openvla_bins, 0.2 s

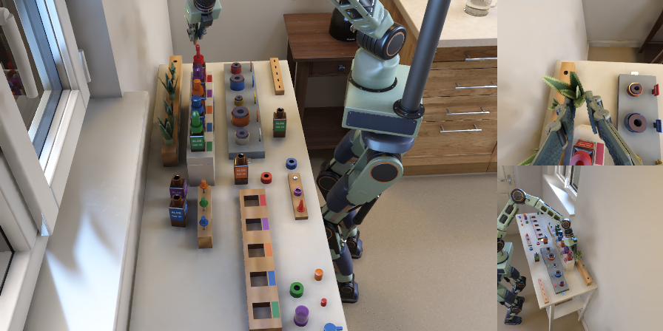R -173 -434 1648, -23 27 93, 91 -27 30, 19. Base. Camera 1067, 0 -72 -69

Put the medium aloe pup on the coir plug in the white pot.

151 135 99 128 128 128 33 128 128 128
